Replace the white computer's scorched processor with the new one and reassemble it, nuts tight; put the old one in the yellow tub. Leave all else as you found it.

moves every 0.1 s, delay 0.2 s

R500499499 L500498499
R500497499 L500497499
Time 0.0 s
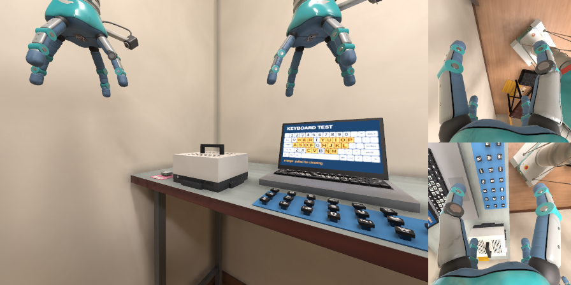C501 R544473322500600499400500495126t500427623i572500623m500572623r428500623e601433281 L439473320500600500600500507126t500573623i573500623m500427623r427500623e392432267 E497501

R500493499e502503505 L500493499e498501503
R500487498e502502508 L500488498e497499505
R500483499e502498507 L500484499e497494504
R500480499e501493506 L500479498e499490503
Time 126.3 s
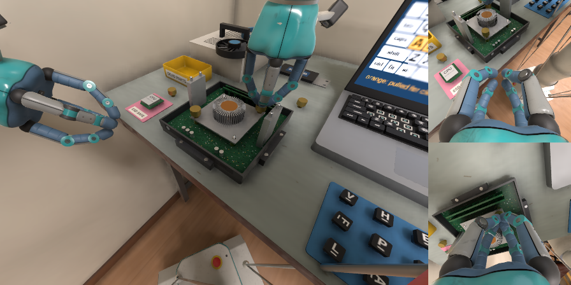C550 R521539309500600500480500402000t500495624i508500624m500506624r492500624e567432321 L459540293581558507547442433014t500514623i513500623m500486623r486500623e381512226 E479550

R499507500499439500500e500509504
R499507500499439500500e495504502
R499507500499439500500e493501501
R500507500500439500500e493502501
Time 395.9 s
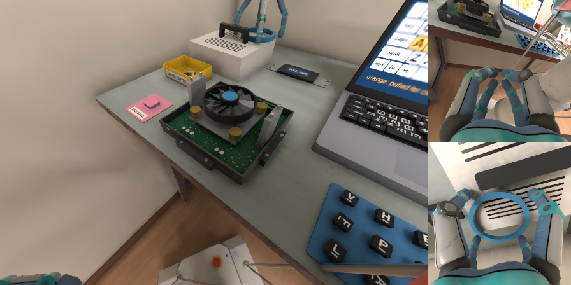C550 R533536385500600500517500598111t500437623i563500623m500562623r437500623e573473326 L468549243581527552541411481013t500514623i513500624m500487624r487500623e387515157 E479550

hold
Rt500505500i497500500m500497500r503500500
Rt500513500i489500500m500489500r511500500
Ri489500500m500489500r511500500
Rt500508500i489500500m500490500r511500500
Rt500495500i496500500m500501500r499500500
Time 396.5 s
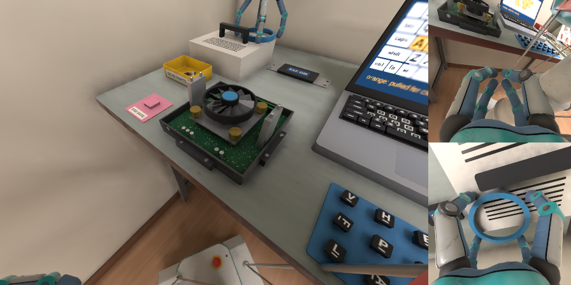C550 R533536385500600500517500599097t500445623i557500624m500556624r443500624e574474326 L468549243581527552541411481013t500514623i513500624m500487624r487500623e387515157 E479550

Rt500496500m500495500r504500500
Rt500502501i491500500m500490500r510500500
Rt500507501i485500500m500484500r516500500
hold
Rr515500500
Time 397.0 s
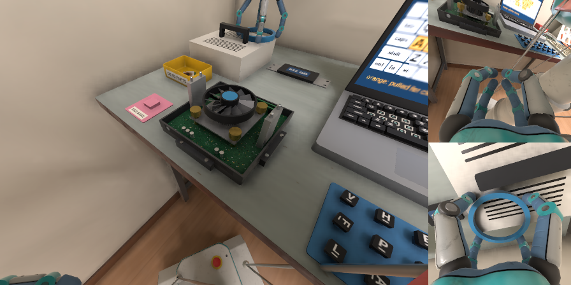C550 R533536385500600500517500599096t500444623i553500623m500554623r446500623e574474326 L468549243581527552541411481013t500514623i513500624m500487624r487500623e387515157 E479550

R500498500
R500493500
R500486499
R501479499
R500474497501501500500
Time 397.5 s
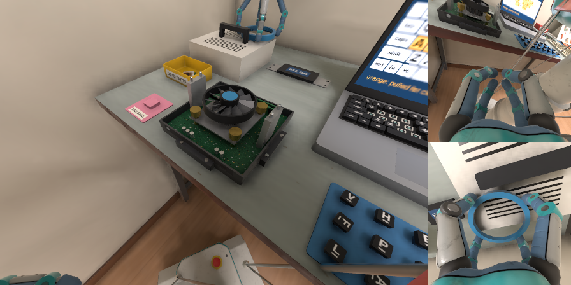C550 R533534385500600500517500599093t500446624i553500623m500553623r446500623e573473326 L468549243581527552541411481013t500514623i513500624m500487624r487500623e387515157 E479550

R498472491e511484500
R495474484500502500500e513484499
R492482473499503500500
R489490463499503500500
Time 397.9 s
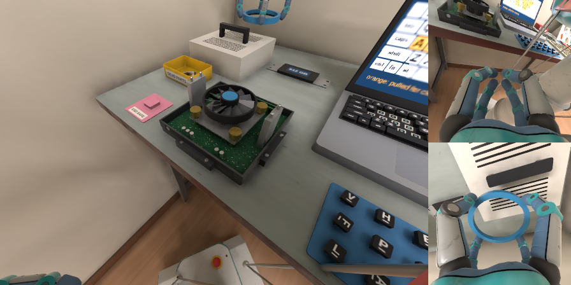C550 R532524383500600501518499598093t500446624i553500623m500553623r446500623e577468326 L468549243581527552541411481013t500514623i513500624m500487624r487500623e387515157 E479550

R486496456500504500500
R485501452500505500500
R484503451499505500500
R484504451499505500500
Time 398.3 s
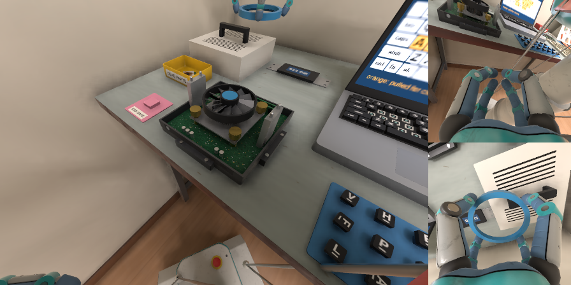C550 R526520366500600501524499597093t500446624i553500623m500553623r446500623e584465325 L468549243581527551541411481013t500514623i513500624m500487624r487500623e387515157 E479550

R484504451500505500500e503501499
R484503451500505501500
R484503451499505501500
R485504451499505500500
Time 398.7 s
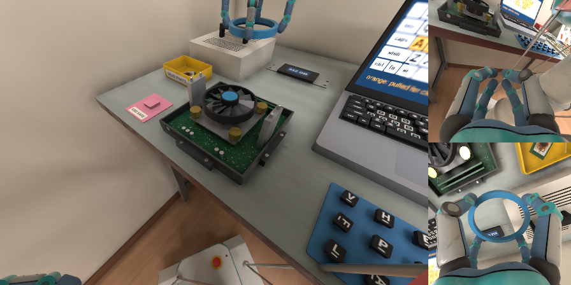C550 R519523345500600501531499595093t500446624i553500623m500553623r446500623e588466324 L468549243581527552541411481013t500514623i513500624m500487624r487500623e387515157 E479550

R485504453499505500500
R485504454499505500500
R487504459500504500500
R489505465500503500500e484503503
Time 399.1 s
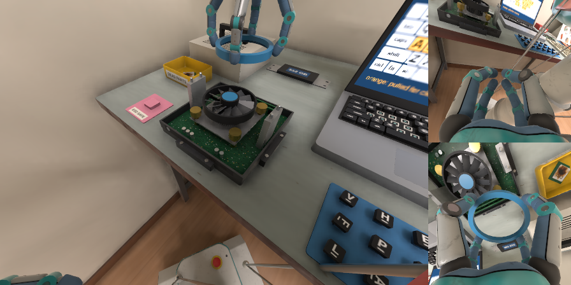C550 R512525324500600500538500592093t500446624i553500623m500553623r446500623e585468325 L468549243581527552541411481013t500514623i513500624m500487624r487500623e387515157 E479550

R491507472
R493508478499501500500
R496508487
R498508494
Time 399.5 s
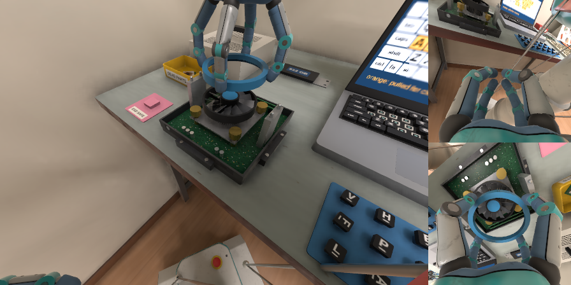C550 R508528310500600500542500591093t500446624i553500623m500553623r446500623e578470326 L468549243581527551541411481013t500514623i513500624m500487624r487500623e387515157 E479550

R500505497
hold
R500499500
hold
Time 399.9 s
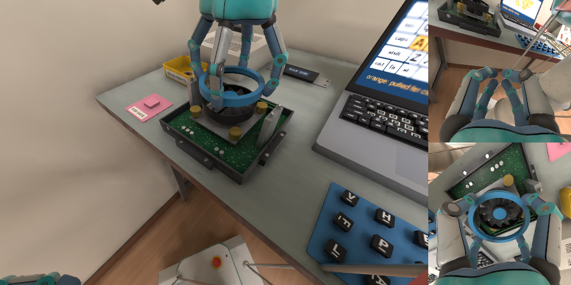C550 R507531307500600500542500591093t500446624i553500623m500553623r446500623e576473326 L468549243581527552541411481013t500514623i513500624m500487624r487500623e387515157 E479550

R500500500
R500503500
R500507500
R500509500
R500509500
R500508500
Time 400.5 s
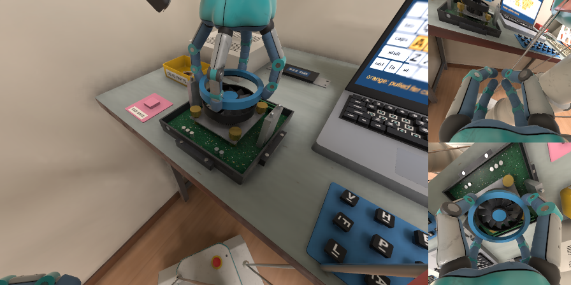C550 R507533307500600500542500591093t500446624i553500623m500553623r446500623e576474326 L468549243581527552541411481013t500514623i513500624m500487624r487500623e387515157 E479550

R501507500
R501504500
R500501500501501500500
hold
